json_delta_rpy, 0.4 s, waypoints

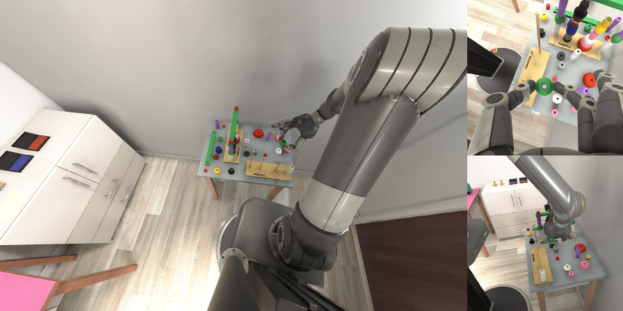R 488 70 224, -23 47 -85, 89 45 1, 31, tips 0 -30 176, 30 99 175, 0 25 178, -30 95 176. Camera 2 177 870, 45 15 -88, 31 -95 0

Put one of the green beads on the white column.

{"arm": {"position": {"x": -38.2, "y": -69.3, "z": 56.8}, "rotation": {"roll": 0.1, "pitch": 0.5, "yaw": -4.6}, "grip": 0.11, "thumb": {"thumb_x": 0.0, "thumb_y": 10.4, "thumb_z": -2.8}, "index": {"index_x": 0.0, "index_y": -4.0, "index_z": 2.0}, "middle": {"middle_x": 0.0, "middle_y": -14.7, "middle_z": -4.8}, "ring": {"ring_x": 0.0, "ring_y": -0.6, "ring_z": 0.4}}}
